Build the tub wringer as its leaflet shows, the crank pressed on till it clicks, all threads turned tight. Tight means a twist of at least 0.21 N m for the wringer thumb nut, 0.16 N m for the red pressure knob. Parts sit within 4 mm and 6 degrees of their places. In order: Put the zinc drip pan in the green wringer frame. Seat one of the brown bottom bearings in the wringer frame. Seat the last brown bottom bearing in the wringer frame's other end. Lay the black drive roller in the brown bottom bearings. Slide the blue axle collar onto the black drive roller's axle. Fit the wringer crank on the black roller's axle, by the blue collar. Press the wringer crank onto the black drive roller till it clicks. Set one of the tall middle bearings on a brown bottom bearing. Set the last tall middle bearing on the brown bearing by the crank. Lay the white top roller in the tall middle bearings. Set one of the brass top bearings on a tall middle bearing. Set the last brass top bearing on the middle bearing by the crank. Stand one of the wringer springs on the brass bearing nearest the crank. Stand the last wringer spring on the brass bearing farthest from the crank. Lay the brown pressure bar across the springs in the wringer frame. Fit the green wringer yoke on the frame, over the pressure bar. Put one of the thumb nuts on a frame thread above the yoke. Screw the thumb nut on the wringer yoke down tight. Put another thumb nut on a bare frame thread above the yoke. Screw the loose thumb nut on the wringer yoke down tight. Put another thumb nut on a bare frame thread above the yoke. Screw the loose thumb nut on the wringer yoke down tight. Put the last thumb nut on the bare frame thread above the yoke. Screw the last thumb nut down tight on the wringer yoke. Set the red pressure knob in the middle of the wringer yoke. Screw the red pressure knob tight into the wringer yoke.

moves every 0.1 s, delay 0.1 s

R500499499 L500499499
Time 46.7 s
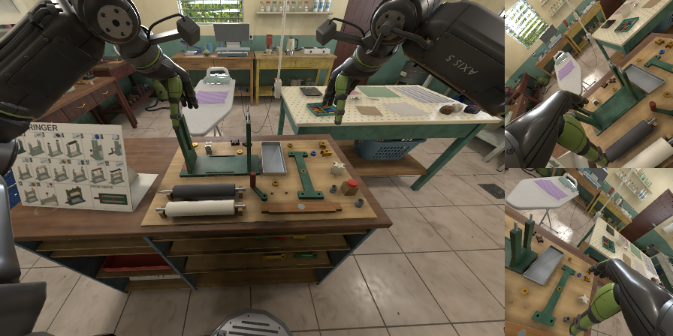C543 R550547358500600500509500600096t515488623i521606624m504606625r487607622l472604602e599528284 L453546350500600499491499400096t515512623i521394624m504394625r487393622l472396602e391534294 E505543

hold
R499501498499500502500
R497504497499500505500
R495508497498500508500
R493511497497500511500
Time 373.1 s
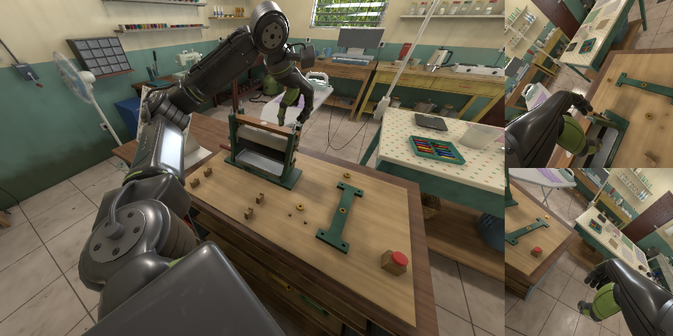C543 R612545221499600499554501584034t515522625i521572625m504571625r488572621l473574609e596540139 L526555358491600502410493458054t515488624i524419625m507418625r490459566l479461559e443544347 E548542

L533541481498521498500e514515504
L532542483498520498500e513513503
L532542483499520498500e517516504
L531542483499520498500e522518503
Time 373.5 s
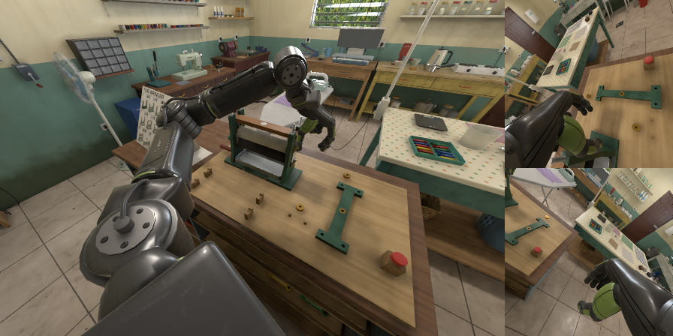C543 R612545221499600499554501584034t515522625i521572625m504571625r488572621l473574609e596540139 L540572349494600502401494489054t515488624i524419625m507418625r490459566l479461559e450550349 E548542

L532541482499520498500
L532542483499520498500
L532542483499520498500
L532542483498520498500
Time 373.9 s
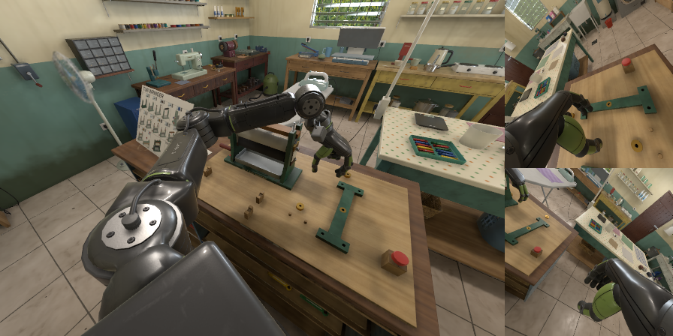C543 R612544221499600499554501584034t515522625i521572625m504571625r488572621l473574609e596540139 L555589341496600502402496519054t515488624i524419625m507418625r490459566l479461559e460557350 E548542

L532541483498520498500
L530540483499519498500
L524533486500516498500
L517523490500512499500
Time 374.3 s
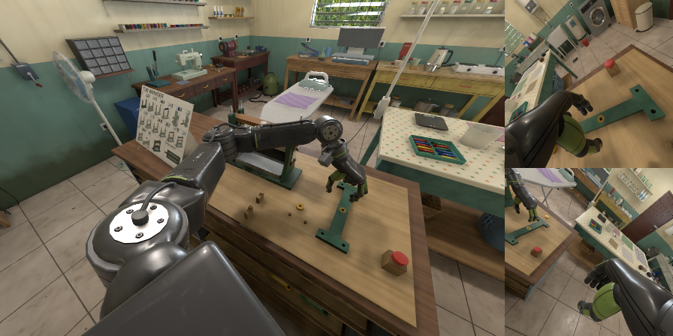C543 R612545221499600499554501584034t515522625i521572625m504571625r488572621l473574609e596540139 L569608334498600500412499548054t515488624i524419625m507418625r490459566l479461559e475568347 E548542

L509511495500506499500
L502503498
hold
hold
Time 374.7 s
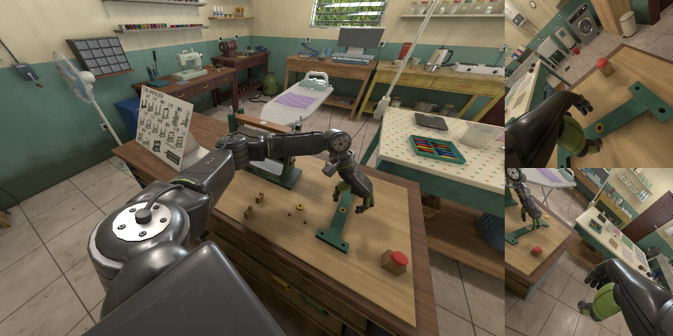C543 R612545221499600499554501584034t515522625i521572625m504571625r488572621l473574609e596540139 L574614331499600499418500557054t515488624i524419625m507418625r490459566l479461559e481571345 E548542

hold
hold
L498499501
hold
L498499501
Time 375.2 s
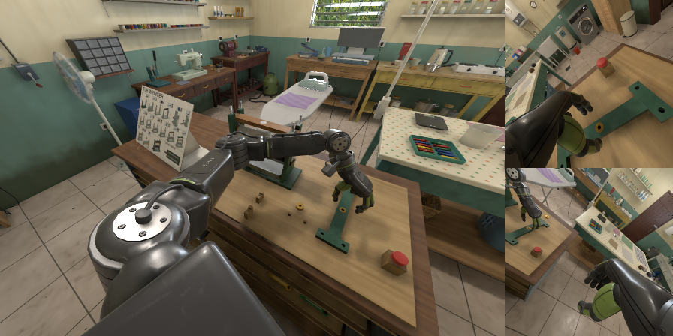C543 R612545221499600499554501584034t515522625i521572625m504571625r488572621l473574609e596540139 L573614331499600500418500557054t515488624i524419625m507418625r490459566l479461559e481571345 E548542

hold
hold
hold
L499508500
L499518500
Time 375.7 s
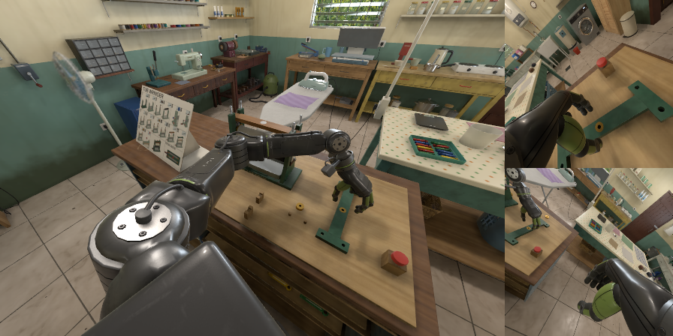C543 R612545221499600499554501584034t515522625i521572625m504571625r488572621l473574609e596540139 L573615331499600500418500557054t515488624i524419625m507418625r490459566l479461559e481571345 E548542

L498522499e501506498
L499520499500501500500e501506497
L499512500
L499504500500500500500
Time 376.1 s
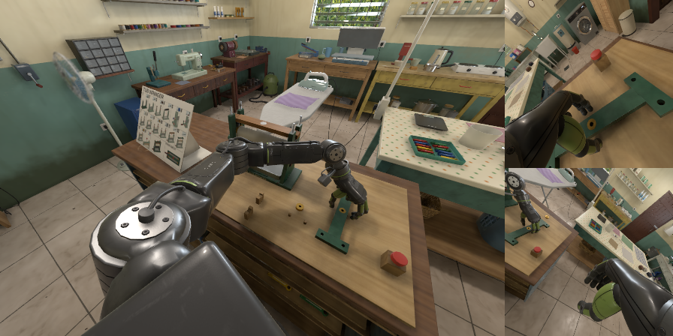C543 R612545221499600499554501584034t515522625i521572625m504571625r488572621l473574609e596540139 L573625331499600499418499558054t515488624i524419625m507419625r490459566l479461559e481575344 E548542

L498500500
Lt500488500i500512500m500512500
hold
Lt500488500i500513500m500512500
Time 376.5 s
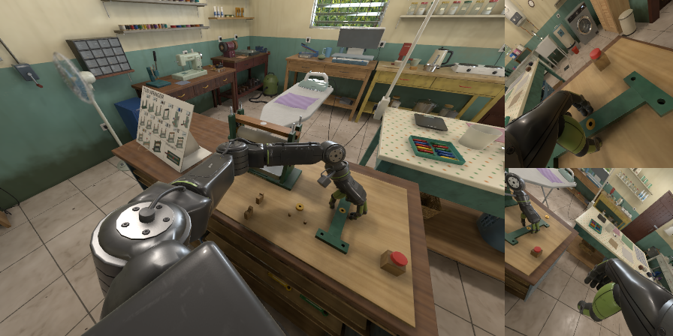C543 R612545221499600499554501584034t515522625i521572625m504571625r488572621l473574609e596540139 L574625331499600500418499557044t515484625i524425626m507425625r490459566l479461559e481576344 E548542

Lt500489500i500506500m500510500
Lt500492500i499502500m500501500
Lt500491497i499506498m499504498r500500499l500500499
Lt501480494i498511497m499509496r500500497l500500497
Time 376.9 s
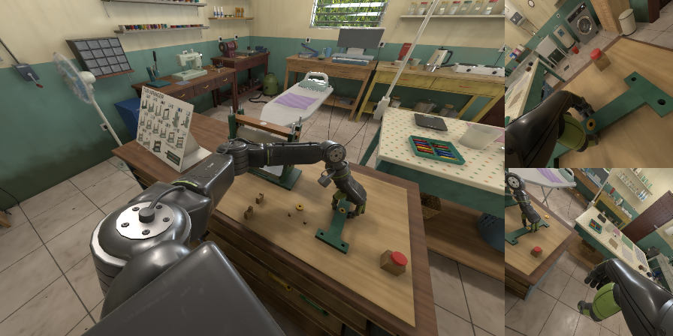C543 R612545221499600499554501584034t515522625i521572625m504571625r488572621l473574609e596540139 L574624331499600500418499557033t515478625i524430626m507430626r490459566l479461559e481575344 E548542

Lt503473490i498516495m499514494l501500497
Lt503474492r500500497
Lt503472491i498517495m500515495r500500497l501499498
Ll500500498
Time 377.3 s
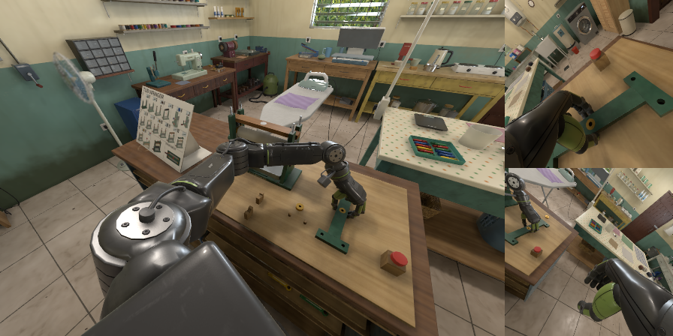C543 R612545221499600499554501584034t515522625i521572625m504571625r488572621l473574609e596540139 L574625331499600499418500557030t515476624i524431625m506431625r490459562l479461556e481576344 E548542

Lr500500497l500500498
Ll500500498
L498494501r500499497l500499498
L498484502500499500500
L496471507500495499500
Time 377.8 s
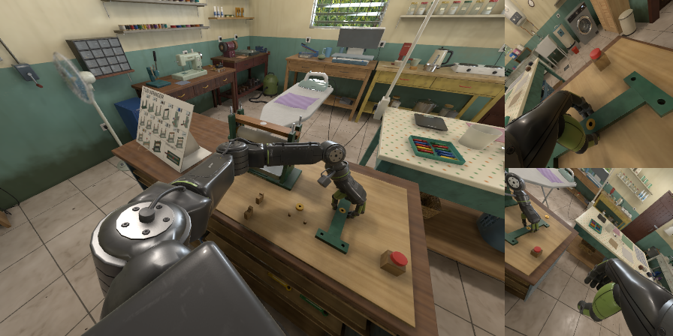C543 R612545221499600499554501584034t515522625i521572625m504571625r488572621l473574609e596540139 L573624331499600500418499557030t515477624i524431625m507431625r490459559l479460553e481575344 E548542

L494457515500490499500i498515496r499499498l500499498
L488457522500485500500t501486495i499508498m499508497
L488455527500482500500t500494499i500506499m499504500r499499499
L490463524500484500500t498513506i501494503m500494505r500502510l501502508
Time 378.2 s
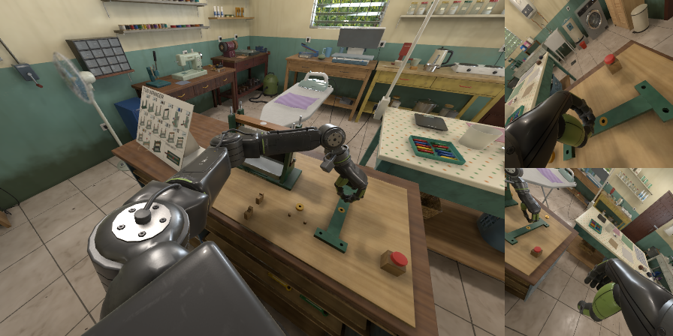C543 R612545221499600499554501584034t515522625i521572625m504571625r488572621l473574609e596541139 L571610337499600500411500545000t517453618i522444622m506445620r490458556l478459551e477569347 E548542

L495480513t498515506i501493503m501491505r500502506l501502505
Lt499514505m501492503e499494501
L499499499r500500502l500500502
Lr500499503
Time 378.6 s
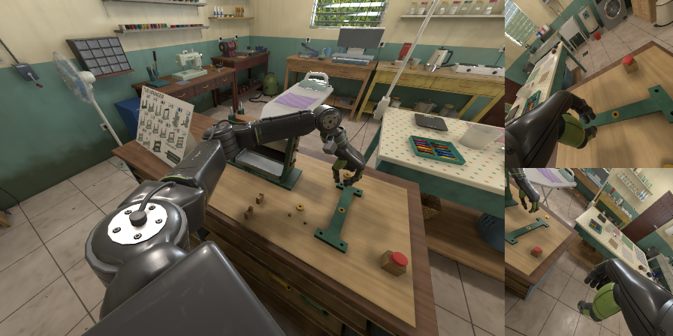C543 R612545221499600499554501584034t515522625i521572625m504571625r488572621l473574609e596540139 L569600343499600500405500532013t515467624i523438625m506438625r490460562l479460556e474564348 E548542

Lr500500502
Lr500500502l500500502
L500504496500502500500t500512500i500488500m500488500
L502511491500506500500t500519500i500481500m500481500
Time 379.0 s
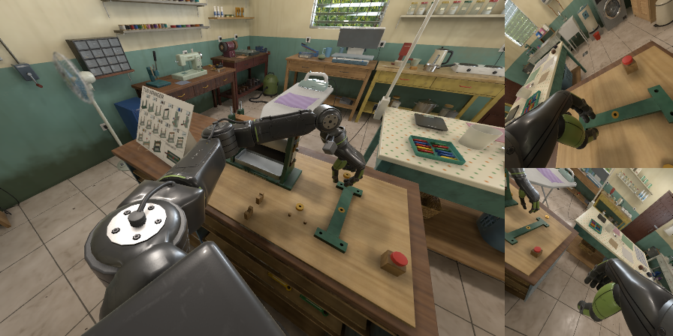C543 R612545221499600499554501584034t515522625i521572625m504571625r488572621l473574609e596540139 L569600343499600500405499533016t515469625i523438626m507438625r490460565l479461559e474563348 E548542

L504520483500512500500
L507527477500516500500
L507528477500516500500
L505522482500513500500
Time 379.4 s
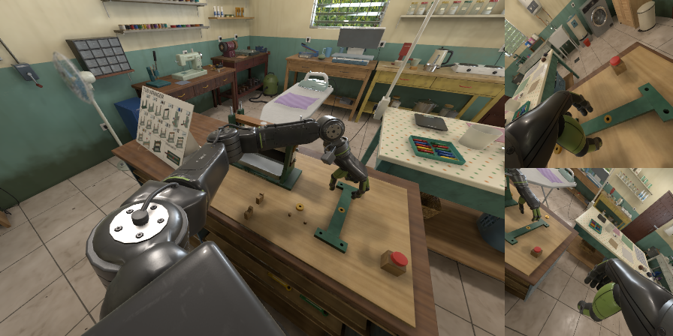C543 R612545221499600499554501584034t515522625i521572625m504571625r488572621l473574609e596540139 L571608337499600500412499547053t515487625i523419626m507419625r490460566l478461560e477568347 E548542

L502513489500508500500
hold
L498500499
hold
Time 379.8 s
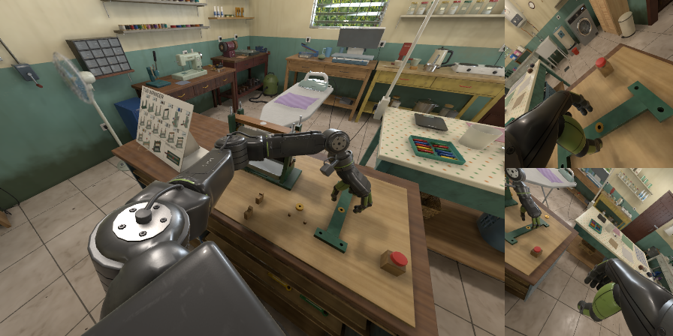C543 R612545221499600499554501584034t515522625i521572625m504571625r488572621l473574609e596540139 L573615332499600500419499558054t515488625i523419626m507419625r490460566l478461560e481571345 E548542

hold
L499505500
L499514500
L499521499
